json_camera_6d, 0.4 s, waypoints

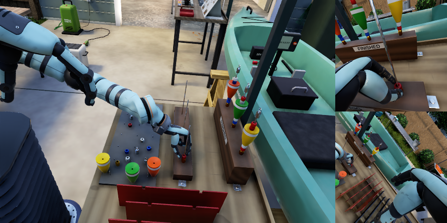R -153 -22 279, -8 77 63, 99 -3 16, 81, tips 13 -10 103, 18 89 104, 3 90 105. L 54 140 719, 17 96 21, -88 25 -41, 8, tips 13 -23 104, 13 -51 106, 6 -38 53. Base. Camera 616, 7 -77 -63
{"right": {"position": [-0.153, -0.022, 0.279], "rotation": [-0.140, -0.636, 0.759, 0.987, -0.031, 0.156], "gripper": 0.081, "thumb": [0.013, -0.010, 0.103], "index": [0.018, 0.089, 0.104], "middle": [0.003, 0.090, 0.105]}, "left": {"position": [0.054, 0.140, 0.719], "rotation": [0.443, 0.118, -0.889, -0.880, 0.249, -0.406], "gripper": 0.008, "thumb": [0.013, -0.023, 0.104], "index": [0.013, -0.051, 0.106], "middle": [0.006, -0.038, 0.053]}, "base": [0.000, 0.000, 0.000]}

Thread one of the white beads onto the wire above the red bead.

{"right": {"position": [-0.153, -0.022, 0.279], "rotation": [-0.140, -0.635, 0.760, 0.987, -0.031, 0.156], "gripper": 0.081, "thumb": [0.013, -0.010, 0.103], "index": [0.018, 0.089, 0.104], "middle": [0.003, 0.090, 0.105]}, "left": {"position": [-0.076, 0.076, 0.784], "rotation": [0.444, 0.118, -0.888, -0.879, 0.248, -0.406], "gripper": 0.024, "thumb": [0.012, -0.015, 0.104], "index": [0.013, -0.065, 0.105], "middle": [0.005, -0.036, 0.062]}, "base": [0.000, 0.000, 0.000]}
